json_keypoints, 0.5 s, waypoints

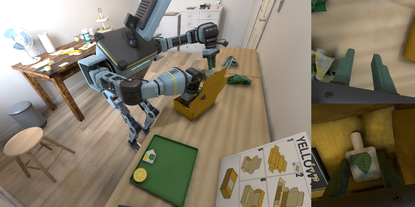R 558 3 23, 1 -1 -100, -16 -99 1, 43. L 535 300 151, 26 -4 -96, -15 -99 0, 28. Base. Camera 836 -555 594, -53 54 -66, 75 66 -7
{"right": {"points": [557.5, 4.5, 143.1, 563.3, 33.9, 22.7, 553.0, -28.0, 23.5]}, "left": {"points": [502.9, 304.6, 266.3, 531.1, 276.2, 150.6, 538.3, 324.1, 150.7]}, "base": [0.0, 0.0, 0.000]}

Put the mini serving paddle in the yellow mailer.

{"right": {"points": [557.1, 4.5, 137.9, 564.1, 41.5, 17.5, 551.5, -35.3, 18.3]}, "left": {"points": [503.1, 304.3, 265.9, 531.3, 275.9, 150.2, 538.4, 323.8, 150.3]}, "base": [0.0, -0.1, 0.000]}
